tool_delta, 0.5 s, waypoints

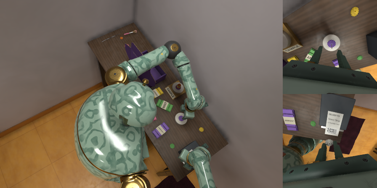R 313 1039 81, 0 100 0, 83 0 -55, 23. L 352 1104 364, 0 100 0, -8 0 -100, 48. Base. Camera 1200, 7 91 40, 100 -8 0

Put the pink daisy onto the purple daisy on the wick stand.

R500500500500500500494 L468396426500499534506 B500500500
